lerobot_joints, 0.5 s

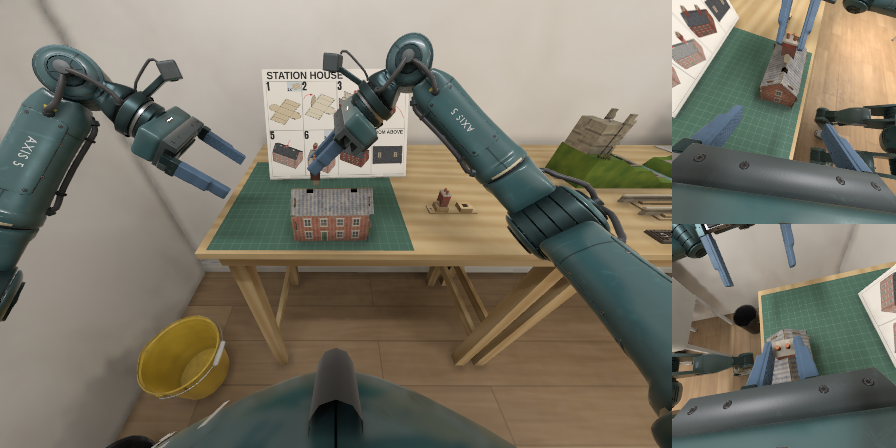R joints 79 16 -49 81 -85 87 -30, 506 38 162, -2 70 -72, 100 3 1, 27. L joints 64 47 -31 95 -73 95 -38, 479 191 158, 7 -73 -68, -100 -9 -1, 110. Torso joints 267. Base. Head 0 41. Camera 113 0 353, 75 0 -66, 0 -100 0
{"right_j1.pos": 79.0, "right_j2.pos": 16.3, "right_j3.pos": -49.3, "right_j4.pos": 81.0, "right_j5.pos": -84.8, "right_j6.pos": 86.8, "right_j7.pos": -30.1, "right_grip.pos": 24, "left_j1.pos": 64.4, "left_j2.pos": 47.2, "left_j3.pos": -30.6, "left_j4.pos": 94.7, "left_j5.pos": -72.6, "left_j6.pos": 95.3, "left_j7.pos": -38.4, "left_grip.pos": 100, "t1.pos": 267.3, "forward.pos": 0.0, "left.pos": 0.0, "turn_left.pos": 0.0, "pan.pos": 0.0, "tilt.pos": 41.2}

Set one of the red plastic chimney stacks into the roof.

{"right_j1.pos": 79.2, "right_j2.pos": 14.8, "right_j3.pos": -50.0, "right_j4.pos": 80.6, "right_j5.pos": -85.6, "right_j6.pos": 85.7, "right_j7.pos": -29.4, "right_grip.pos": 19, "left_j1.pos": 64.3, "left_j2.pos": 47.2, "left_j3.pos": -30.5, "left_j4.pos": 94.7, "left_j5.pos": -72.6, "left_j6.pos": 95.2, "left_j7.pos": -38.4, "left_grip.pos": 100, "t1.pos": 267.3, "forward.pos": -0.1, "left.pos": -0.2, "turn_left.pos": 0.0, "pan.pos": 0.0, "tilt.pos": 41.2}
